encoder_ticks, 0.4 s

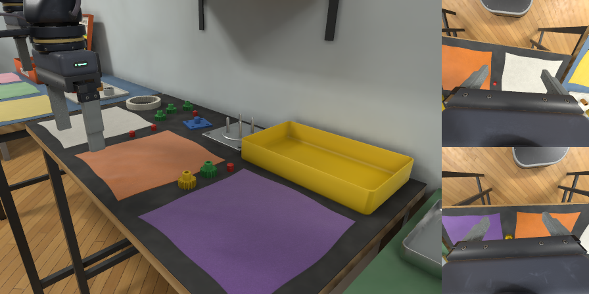R joints -5 11 -2 115 -24 57 16, 378 -235 969, 0 0 -100, 0 100 0, 110. L joints -24 24 -2 98 -19 67 31, 431 110 1012, 0 0 -100, 0 100 0, 110. Torso joints 497. Base. Camera 214 -706 1144, 64 65 -41, 71 -71 -1
1990,2177,2022,3357,1780,2697,2235,110,1775,2318,2021,3167,1830,2809,2397,110,497,0,0,2048

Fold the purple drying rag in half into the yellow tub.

1990,2175,2023,3358,1780,2697,2234,110,1775,2317,2021,3167,1830,2810,2397,110,497,70,-87,2048
